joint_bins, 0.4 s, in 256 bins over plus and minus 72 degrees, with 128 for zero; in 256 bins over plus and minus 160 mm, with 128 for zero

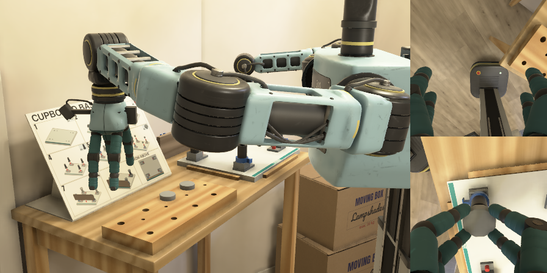R joints 83 121 -88 119 -89 85 -147, 260 -526 107, 0 0 -100, 82 -58 0, 21, tips 19 -17 130, 19 20 130, -19 20 131, -19 -18 131. L joints 98 31 -85 85 -84 99 -35, 513 122 208, 0 0 -100, 0 -100 0, 112, tips 19 66 131, 19 -66 131, -19 -66 131, -19 66 131. Torso joints 734. Base. Camera 287 961 512, 6 -96 -27, -100 -6 0

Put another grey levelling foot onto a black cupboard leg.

127 128 125 128 127 125 128 13 128 128 128 128 128 128 128 128 128 128 128 127 128 128 128 128 128 128 128 255 128 128 128 128 128 128 128 128 128 128 128 128 128 128 128 128
